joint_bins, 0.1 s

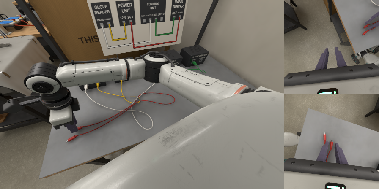R joints 78 -3 -80 83 78 -84 -5, 406 156 41, 1 26 -97, 100 -1 0, 26. L joints 90 90 -72 114 98 -91 0, 403 417 161, 25 -12 -96, -42 -91 0, 26. Torso joints 270. Base. Head -29 52. Camera 136 -36 452, 54 -29 -79, -48 -88 0

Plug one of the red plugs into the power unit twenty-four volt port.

126 129 127 128 126 130 127 51 128 128 128 128 128 128 128 51 128 128 128 128 128 128
